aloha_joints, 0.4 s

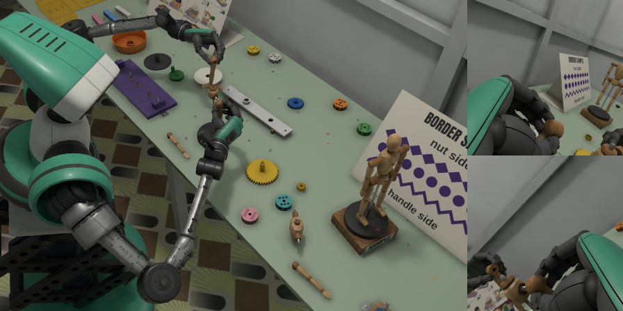R joints 58 48 -45 120 67 -10 74, 547 20 184, -3 100 -3, 97 4 23, 12, tips 14 31 125, 21 61 126, 4 56 125, -13 52 121, -27 54 109. L joints 77 79 -46 110 135 -32 14, 577 187 235, 6 -90 -43, -95 8 -30, 12, tips 15 -32 124, 20 -62 125, 5 -56 125, -12 -54 121, -28 -56 109. Torso joints 106. Base. Camera 255 -995 1126, 21 64 -74, 95 -31 0
[1.336, 1.382, -0.805, 1.921, 2.358, -0.556, 0.248, 0.13, 0.015, -0.032, 0.124, 0.020, -0.062, 0.125, 0.005, -0.056, 0.125, -0.012, -0.054, 0.121, -0.028, -0.056, 0.109, 1.009, 0.841, -0.794, 2.094, 1.177, -0.175, 1.296, 0.12, 0.014, 0.031, 0.125, 0.021, 0.061, 0.126, 0.004, 0.056, 0.125, -0.013, 0.052, 0.121, -0.027, 0.054, 0.109, 0.106, 0.000, 0.000, 0.000]

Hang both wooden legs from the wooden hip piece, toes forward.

[1.030, 1.463, -0.707, 2.100, 2.825, -0.331, -0.187, 0.00, 0.017, -0.048, 0.119, 0.020, -0.051, 0.121, 0.005, -0.051, 0.123, -0.012, -0.054, 0.121, -0.028, -0.056, 0.109, 1.007, 0.840, -0.792, 2.095, 1.175, -0.177, 1.298, 0.00, 0.015, 0.052, 0.118, 0.020, 0.047, 0.121, 0.005, 0.051, 0.123, -0.012, 0.048, 0.120, -0.027, 0.055, 0.109, 0.106, 0.000, 0.000, 0.000]
